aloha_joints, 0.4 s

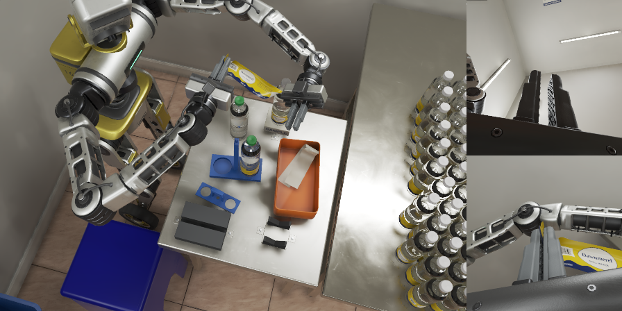R joints 103 51 -81 109 -11 33 -61, 397 -4 466, 0 100 0, 100 0 1, 2. L joints 104 11 -122 41 35 66 56, 607 -52 362, 0 -100 0, 91 0 42, 10. Torso joints 480. Base. Camera 678 -643 1393, -16 40 -90, 93 37 0
[1.807, 0.186, -2.129, 0.723, 0.608, 1.146, 0.974, 0.09, 1.802, 0.899, -1.407, 1.909, -0.185, 0.573, -1.061, 0.01, 0.480, 0.000, 0.000, 0.000]

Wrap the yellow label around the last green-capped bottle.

[1.807, 0.187, -2.129, 0.725, 0.609, 1.145, 0.974, 0.09, 1.829, 0.914, -1.407, 1.942, -0.187, 0.555, -1.030, 0.00, 0.480, 0.000, 0.000, 0.000]
